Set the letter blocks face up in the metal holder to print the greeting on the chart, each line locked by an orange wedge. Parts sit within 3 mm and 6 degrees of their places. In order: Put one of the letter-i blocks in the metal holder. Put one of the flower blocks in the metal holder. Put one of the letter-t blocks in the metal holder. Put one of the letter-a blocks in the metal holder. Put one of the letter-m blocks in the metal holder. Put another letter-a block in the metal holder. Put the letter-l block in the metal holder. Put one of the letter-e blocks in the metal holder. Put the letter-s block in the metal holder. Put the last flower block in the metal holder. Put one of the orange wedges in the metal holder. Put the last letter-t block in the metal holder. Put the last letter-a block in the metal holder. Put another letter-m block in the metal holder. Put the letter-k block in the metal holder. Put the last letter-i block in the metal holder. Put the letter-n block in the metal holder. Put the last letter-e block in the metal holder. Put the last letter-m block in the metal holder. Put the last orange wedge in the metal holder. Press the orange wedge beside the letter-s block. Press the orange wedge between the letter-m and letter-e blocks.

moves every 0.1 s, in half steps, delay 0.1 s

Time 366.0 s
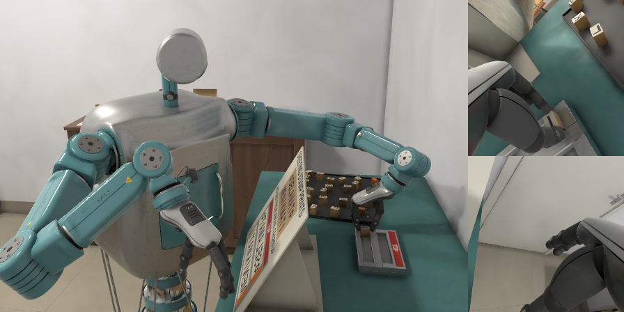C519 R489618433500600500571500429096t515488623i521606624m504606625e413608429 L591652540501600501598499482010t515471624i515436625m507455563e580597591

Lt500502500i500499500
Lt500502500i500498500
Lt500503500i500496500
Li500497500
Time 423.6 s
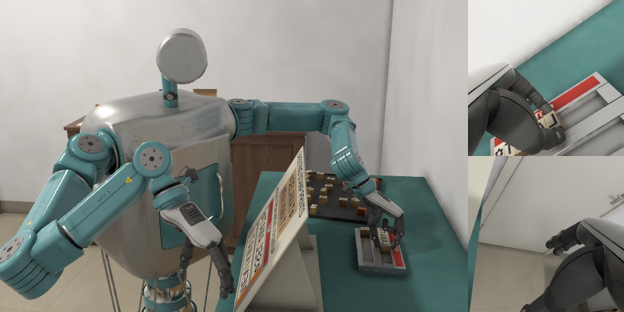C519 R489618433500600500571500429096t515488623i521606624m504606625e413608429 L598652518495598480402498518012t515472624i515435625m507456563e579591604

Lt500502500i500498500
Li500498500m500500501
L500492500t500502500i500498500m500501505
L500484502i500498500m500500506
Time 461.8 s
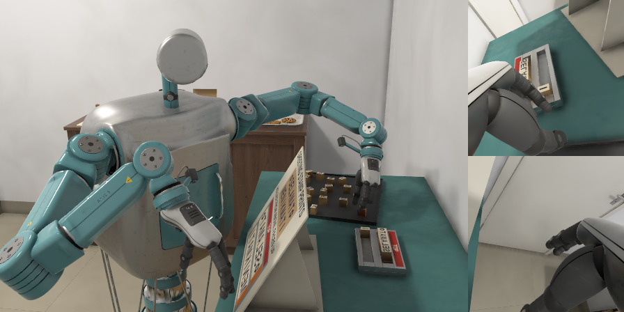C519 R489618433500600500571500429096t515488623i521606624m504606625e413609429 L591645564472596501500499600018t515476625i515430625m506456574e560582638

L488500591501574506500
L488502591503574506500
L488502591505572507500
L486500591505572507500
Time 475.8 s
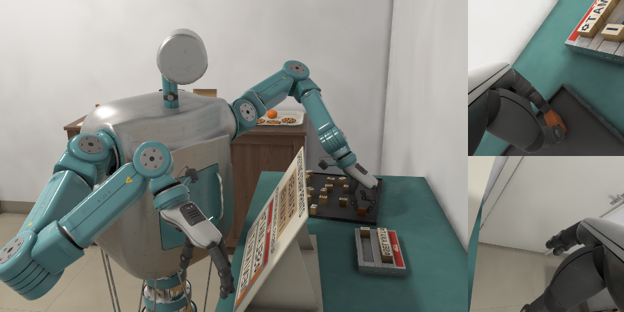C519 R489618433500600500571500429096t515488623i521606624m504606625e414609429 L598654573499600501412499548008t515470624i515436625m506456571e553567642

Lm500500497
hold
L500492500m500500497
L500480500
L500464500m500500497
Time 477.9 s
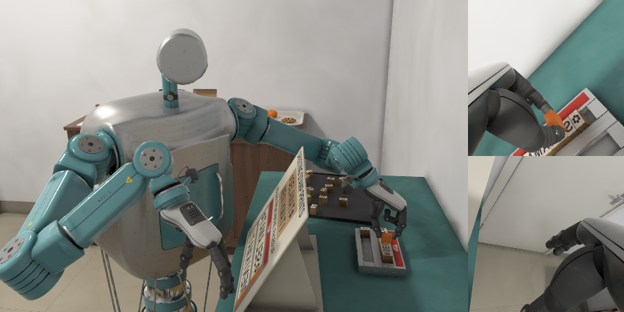C519 R489618433500600500571500429096t515488623i521606624m504606625e414609429 L596642508498600501402498521009t515470624i515436625m507455563e575616582

L499520470498498498500
L499516484498498500500
hold
hold
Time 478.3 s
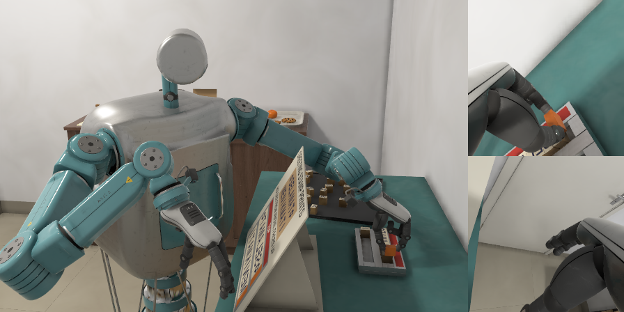C519 R489618433500600500571500429096t515488623i521606624m504606625e414609429 L595645501499600501402499517009t515470624i515436625m507455563e573618575

hold
L498508502
L496516504500502498500
L497518506
L499516506
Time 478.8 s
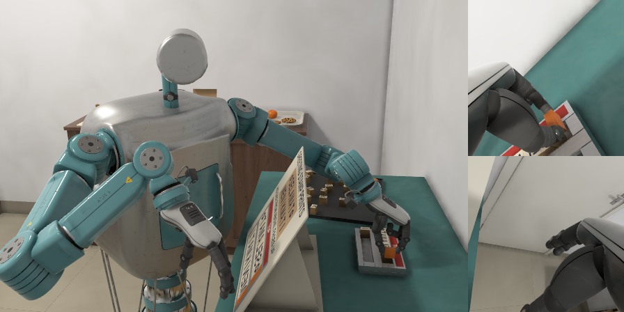C519 R489618433500600500571500429096t515488623i521606624m504606625e414609429 L595647501499600501402499518009t515470624i515436625m507455563e573618576

L502518504
L500520504
L500520502
L500518500t502488497i502510497
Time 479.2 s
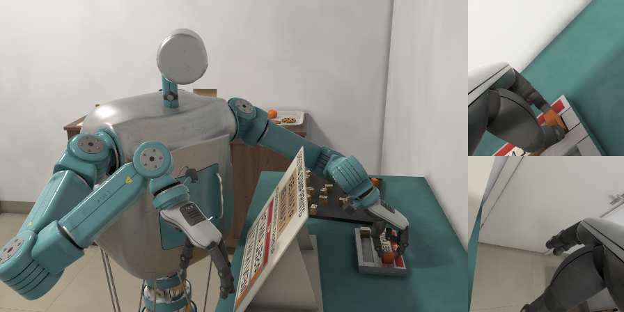C519 R489618433500600500571500429096t515488623i521606624m504606625e414609429 L595650502499600501402499518009t515470624i515436625m507455563e572620577

L502512500t501496499i501503499
Lt500501500i500499500
Li500498500
Lt500502500i500498500
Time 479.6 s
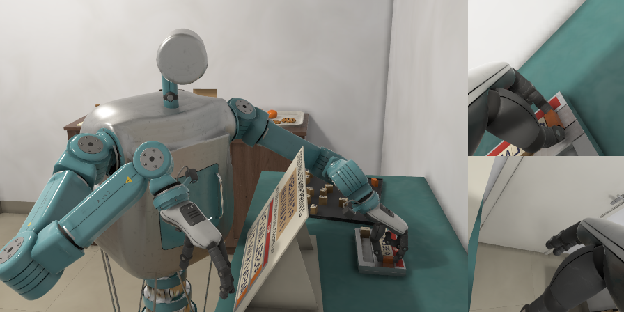C519 R489618433500600500571500429096t515488623i521606624m504606625e414609429 L595653502499600501402499518011t515471624i516435625m507455563e572621578

Lt500502500i500498500
Lt500503500i500497500
Lt500503500
Lt500502500
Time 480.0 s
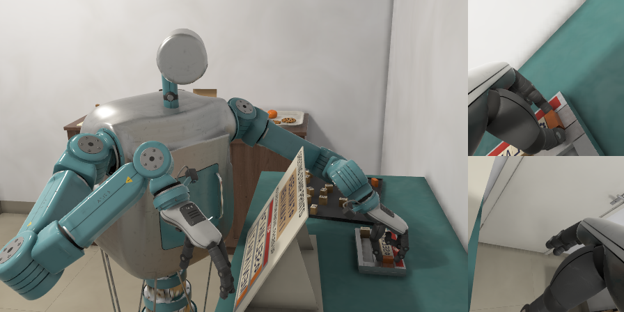C519 R489618433500600500571500429096t515488623i521606624m504606625e414609429 L595653502500600501402499518014t515473624i515433625m507455563e572621578

hold
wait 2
L500492500
L500484500e506486499
L498470504500504500500t500501500m500501504
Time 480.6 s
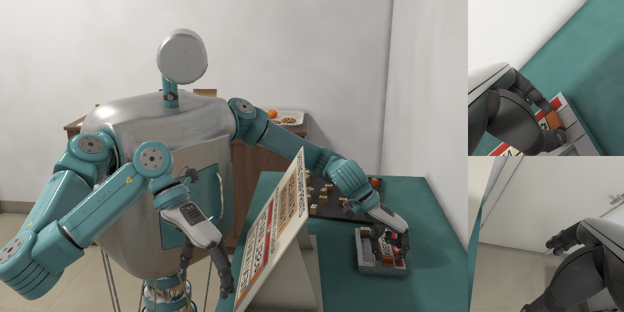C519 R489618433500600500571500429096t515488623i521606624m504606625e414609429 L595652502500600501402499518017t515475624i515431625m507455563e572621578

L497464512500508500500m500502507
L498470526500518502500m500501509
L496482542500528502500i500499500
L493492554500536500500m500499505
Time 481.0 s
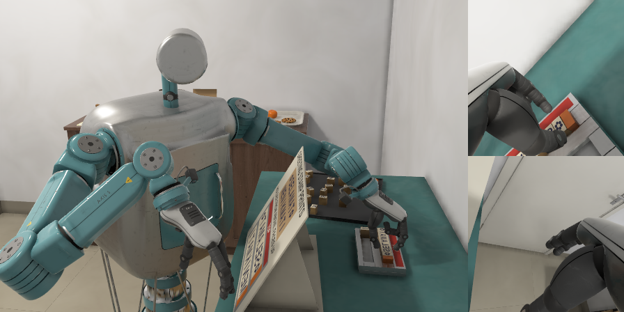C519 R489618433500600500571500429096t515488623i521606624m504606625e413608429 L595645506499600501404499528017t515476624i515431625m507457570e574617581

L491498561500542500500
L489500575500554500500
L488500589500564502500
L485500599500568502500
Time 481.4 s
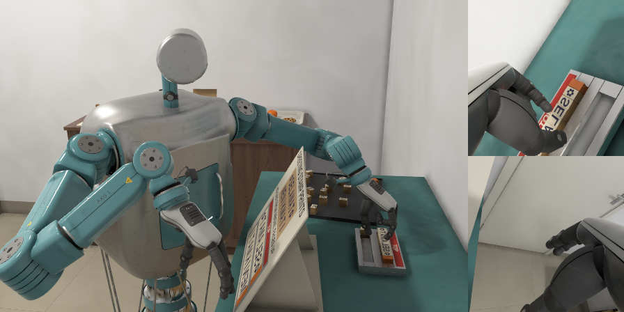C519 R489618433500600500571500429096t515488623i521606624m504606625e413609429 L593645520500600501420499559018t515476624i515430625m507456574e574613603

L483500599500568502500
L483498599500570502500
L485498599500570502500
L490498591500564502500
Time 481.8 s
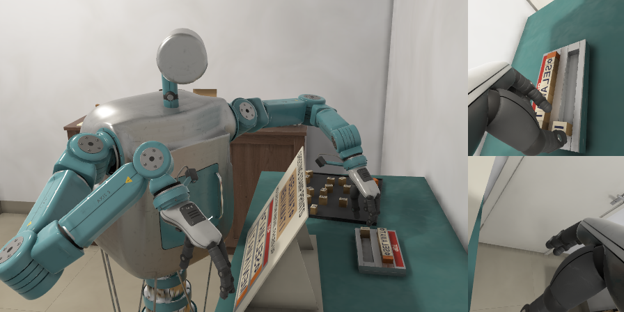C519 R489618433500600500571500429096t515488623i521606624m504606625e413609429 L589645542500600502460498591018t515476624i515430625m507456574e566591631

L495498584500556502500e459426537
L493500582500554502500e463458529
L491500584498556502500e468478525
L490500585498556502500e472490522
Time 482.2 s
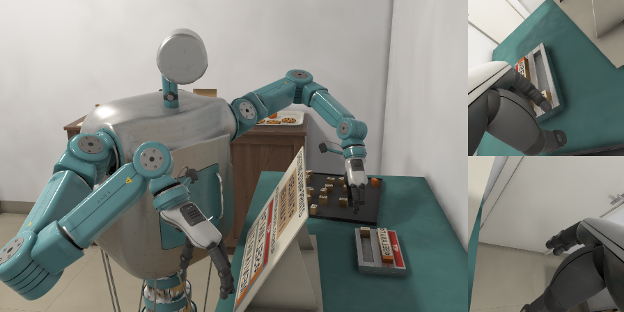C519 R489618433500600500571500429096t515488623i521606624m504606625e413609429 L586645560501600502501498600018t515476624i515430625m507456574e556573641

L488500585500554502500
L488500585502552502500
L488500589502548502500
L485500597500542502500
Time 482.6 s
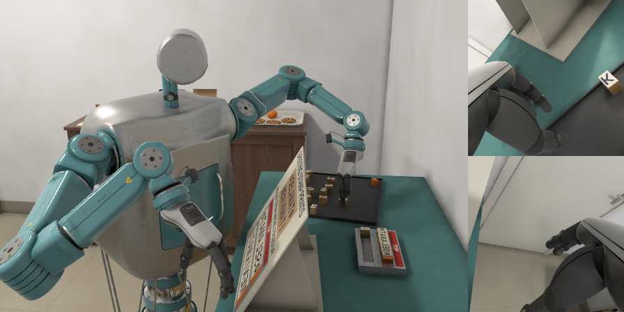C519 R489618433500600500571500429096t515488623i521606624m504606625e414609429 L584644578501600500539499592018t515476624i515430625m507456574e550571645

L485500603500534502500
L484500609502530502500
L484502617502530502500
L483502623502530502500
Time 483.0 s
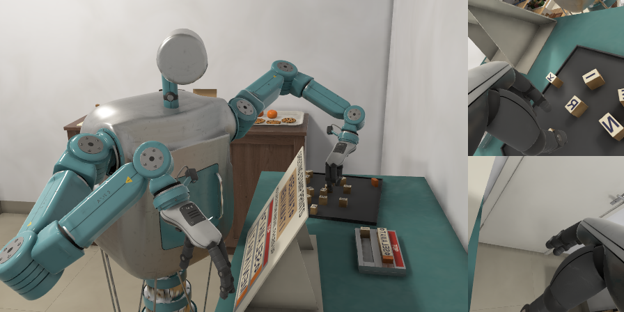C519 R489618433500600500571500429096t515488623i521606624m504606625e414609429 L581644600501600500560500580018t515476624i515430625m507456574e544567649

L483500625502528500500
L483500627502528500500
L481500627502530502500
L481502621502528502500
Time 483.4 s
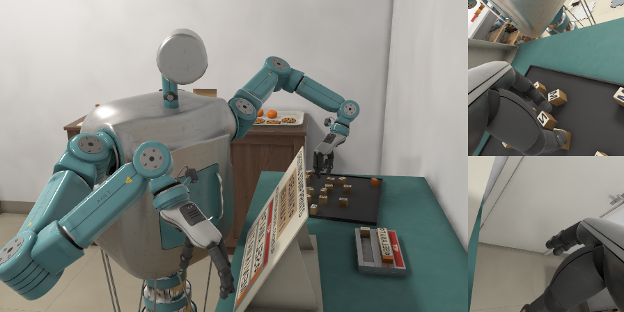C519 R489618433500600500571500429096t515488623i521606624m504606625e414609429 L577644623501600499574500567018t515476624i515430625m507456574e538564651

L484502613502526502500
L485502597504524500500
L489502577504518500500
L493506556502512500500
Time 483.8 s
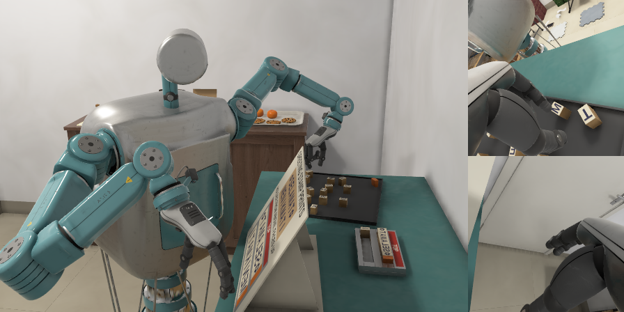C519 R489618433500600500571500429096t515488623i521606624m504606625e414609429 L573644649500600500586500551018t515476624i515430625m507456574e535564652

L495514536502508500500
L498516520502506502500
hold
L500502502
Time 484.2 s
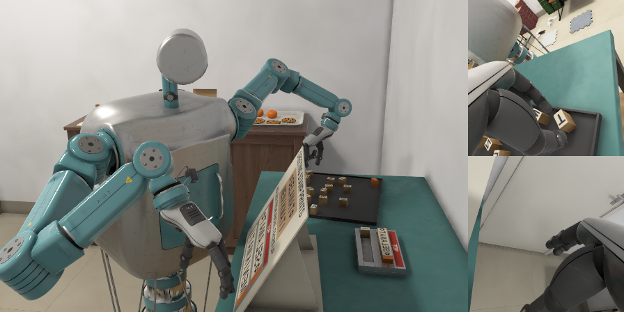C519 R489618433500600500571500429096t515488623i521606624m504606625e414609429 L573647656500600500589500546018t515476624i515430625m507456574e536566652

hold
hold
L492508497
L486514495
